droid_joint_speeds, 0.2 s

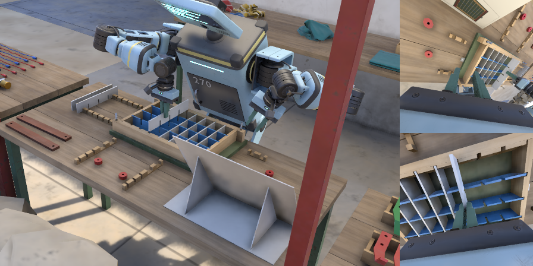R joints 133 26 -99 127 -81 80 99, 354 -69 96, 0 0 -100, -1 -100 0, 4. L joints 119 86 -69 120 122 -93 -129, 369 347 208, 0 -43 -90, 19 -88 43, 30. Torso joints 389. Base. Camera 1591 933 960, -72 -47 -51, -58 81 5

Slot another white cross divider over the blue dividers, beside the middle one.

[-0.04, -0.01, -0.04, 0.00, -0.06, -0.02, 0.01, 1.00, 0.00, 0.00, 0.00, 0.00, 0.00, 0.00, 0.00, 0.72, 0.000, 0.000, 0.000, 0.00]
